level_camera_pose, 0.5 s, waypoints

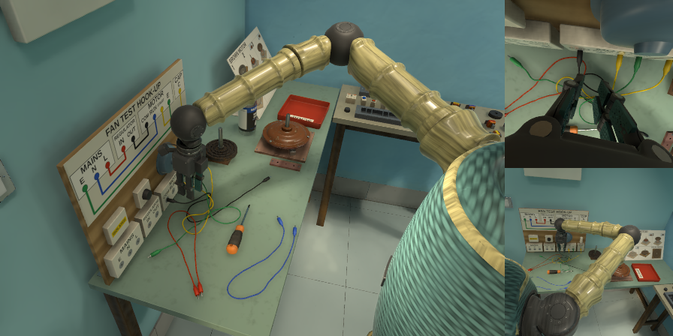R -160 730 770, -8 99 7, 48 -2 88, 26. Camera 835, 2 65 76, 100 -2 0
R460682443492599507548498588026

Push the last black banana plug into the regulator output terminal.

R485681458481597514594514532028
